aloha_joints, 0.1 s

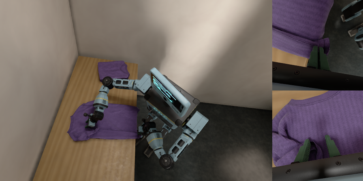R joints 84 63 -80 99 40 -73 -89, 546 -455 34, 38 -37 -85, -70 -71 -1, 40. L joints 95 6 -109 126 45 -81 -9, 259 -54 26, 19 -23 -95, -67 68 -30, 3. Torso joints 428. Base. Camera 836 125 1436, -52 -30 -80, -66 73 16
[1.657, 0.111, -1.896, 2.206, 0.791, -1.417, -0.161, 0.02, 1.470, 1.097, -1.401, 1.732, 0.703, -1.272, -1.548, 0.36, 0.428, 0.000, 0.000, 0.000]

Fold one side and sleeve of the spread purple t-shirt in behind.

[1.658, 0.111, -1.897, 2.206, 0.791, -1.417, -0.162, 0.00, 1.483, 1.105, -1.392, 1.746, 0.716, -1.290, -1.558, 0.36, 0.428, 0.000, 0.000, 0.000]
